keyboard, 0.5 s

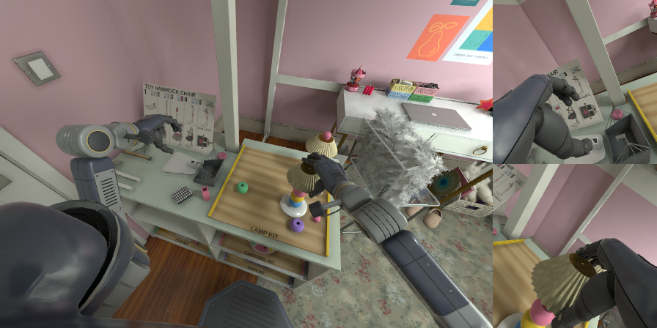R 206 448 337, -12 87 48, -10 -49 87, 96, tips 15 -10 123, 21 106 124, 4 104 125, -12 101 122, -28 100 104. L -232 377 433, 26 91 33, -12 37 -92, 62, tips 15 -8 124, 24 -86 126, 6 -85 125, -10 -40 66, -21 -39 59. Base. Camera 678, 1 75 66, 100 -1 0

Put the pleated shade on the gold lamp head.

R> f10 s1 x10
